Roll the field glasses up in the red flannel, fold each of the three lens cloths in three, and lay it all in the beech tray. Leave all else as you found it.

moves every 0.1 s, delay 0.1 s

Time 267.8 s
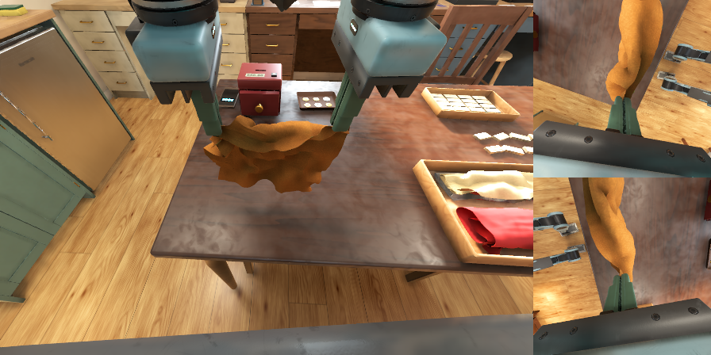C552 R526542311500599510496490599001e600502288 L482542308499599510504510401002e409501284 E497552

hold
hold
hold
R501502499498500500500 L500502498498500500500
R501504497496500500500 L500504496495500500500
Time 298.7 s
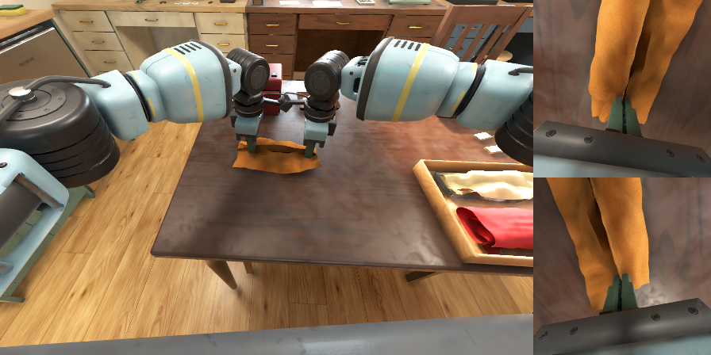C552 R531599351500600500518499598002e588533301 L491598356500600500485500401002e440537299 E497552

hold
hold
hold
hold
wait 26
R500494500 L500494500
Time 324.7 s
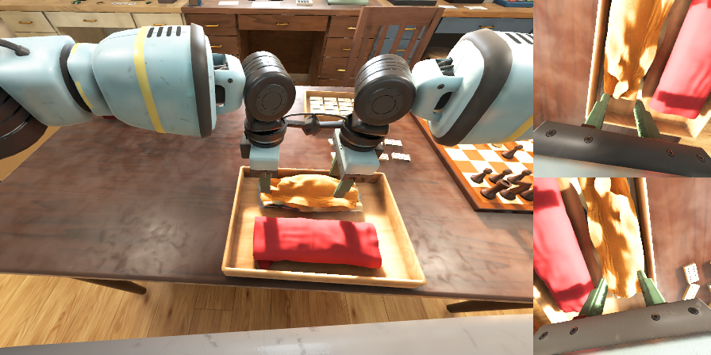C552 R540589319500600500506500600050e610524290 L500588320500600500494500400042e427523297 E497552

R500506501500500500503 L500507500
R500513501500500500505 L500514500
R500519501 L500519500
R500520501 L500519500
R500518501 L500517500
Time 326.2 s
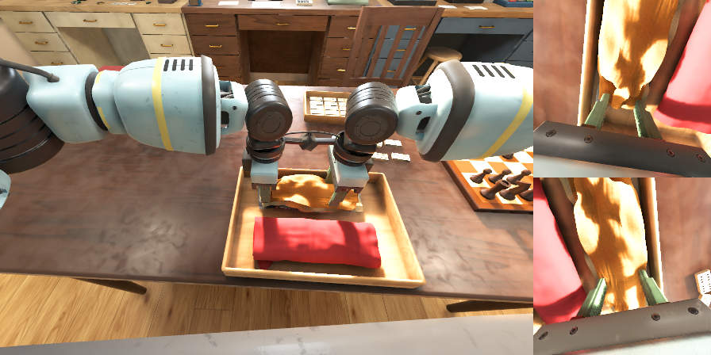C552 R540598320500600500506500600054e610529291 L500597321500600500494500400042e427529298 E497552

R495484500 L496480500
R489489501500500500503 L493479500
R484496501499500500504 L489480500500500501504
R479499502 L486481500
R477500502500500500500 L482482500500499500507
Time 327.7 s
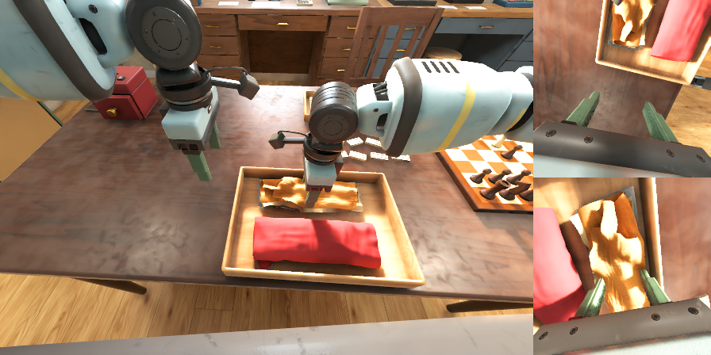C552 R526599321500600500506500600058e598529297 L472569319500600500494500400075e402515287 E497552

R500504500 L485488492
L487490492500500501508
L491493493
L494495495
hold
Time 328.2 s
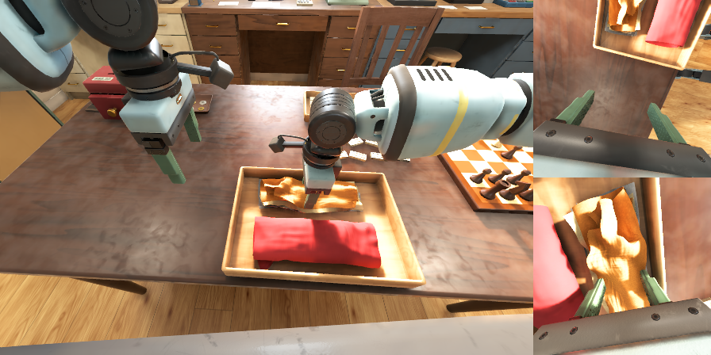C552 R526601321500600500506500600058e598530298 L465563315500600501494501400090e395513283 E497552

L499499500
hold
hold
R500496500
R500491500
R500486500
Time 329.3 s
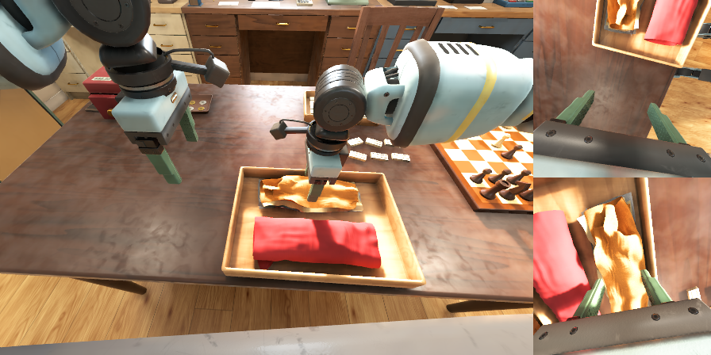C552 R527590321500600500506500600061e599524296 L464563314500600500494500400090e394513282 E497552

R509478498
R512478498500500500506
R515477497
R518476495500500500505
R521476495e516487486
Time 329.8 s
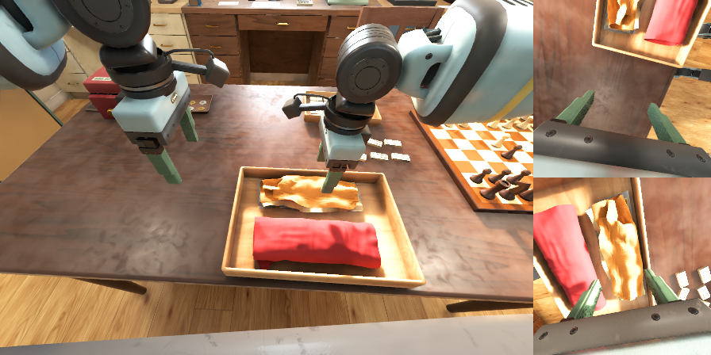C552 R532579319500600500506500600073e604520292 L464563314500600500494500400090e394513282 E497552

R522478495499500499506e517489486 Le501497499
R520480495
R518484496500500500505
R513488497
R509492498
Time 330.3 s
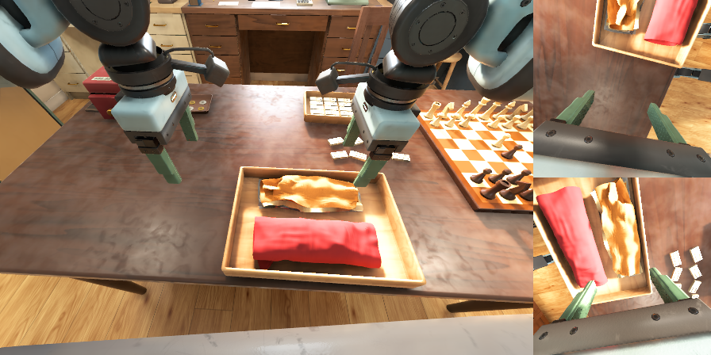C552 R544567317500600500506500600089e614516284 L464563314500600500494500400090e394512282 E497552

hold
hold
R500500500
hold
R501500500500500500504
R506498498
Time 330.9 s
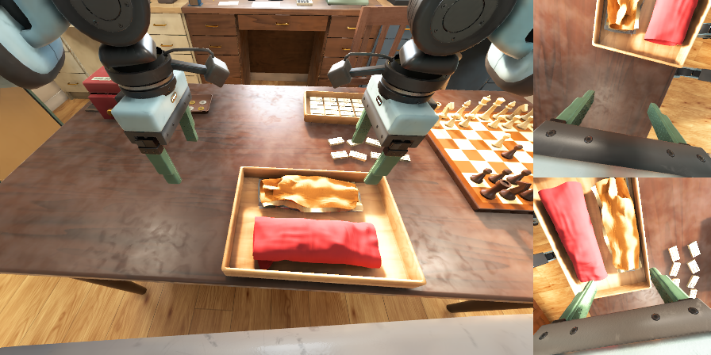C552 R545566316500600500506500600089e615515284 L464563314500600500494500400090e394512282 E497552

R513496495500500500503
R519493493
R522492492500500500503
R526491491
R528491490500500500504e520500478
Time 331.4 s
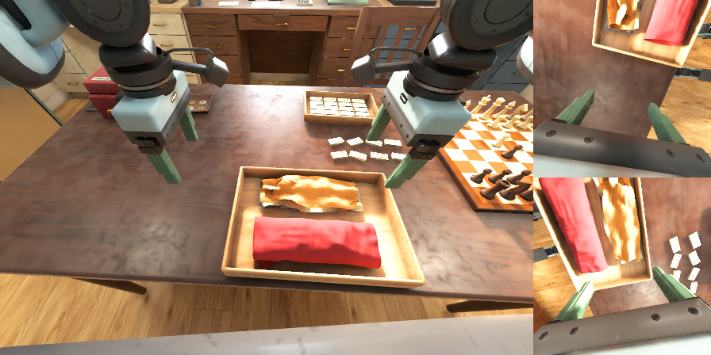C552 R553563313500600500506500600099e621516278 L464563314500600500494500400090e394512282 E497552

R528491490
R528490490500500499503
R527491490
R524492491500500500503
R520493493
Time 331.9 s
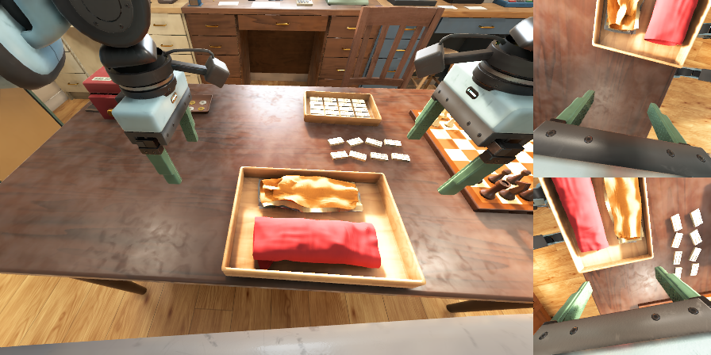C552 R568558308500600500506500600106e631518267 L464563314500600500494500400090e394512282 E497552

R516494495
R509497497
hold
hold
hold
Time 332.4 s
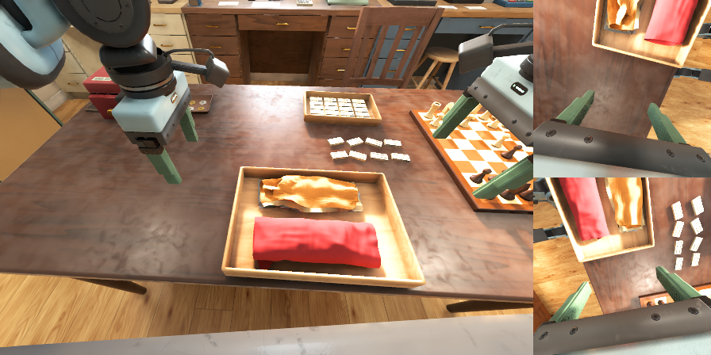C552 R575556305500600500506500600109e635520261 L464563314500600500494500400090e394512282 E497552

hold
hold
hold
hold
hold
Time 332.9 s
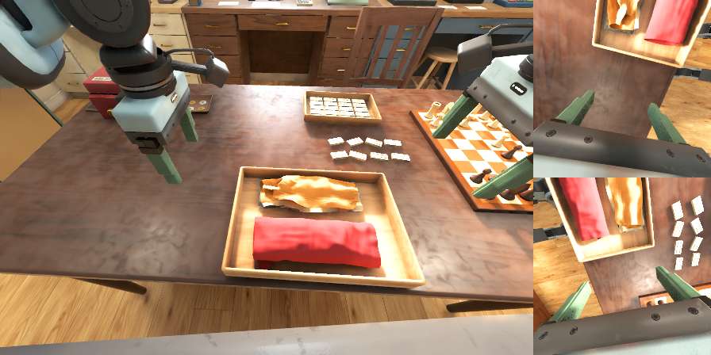C552 R575556305500600500506500600109e635520261 L464563314500600500494500400090e394512282 E497552

hold
hold
hold
hold
hold
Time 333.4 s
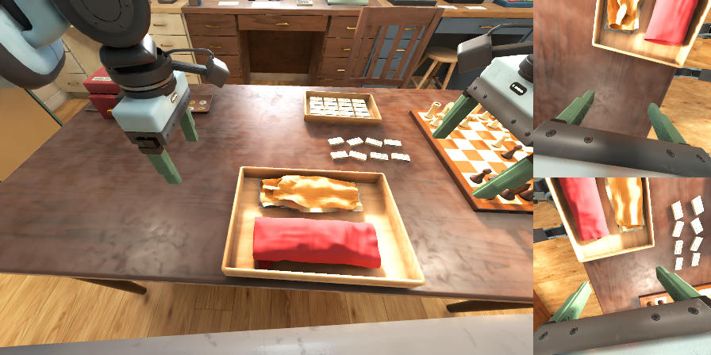C552 R575556305500600500506500600109e635520261 L464563314500600500494500400090e394512282 E497552

done
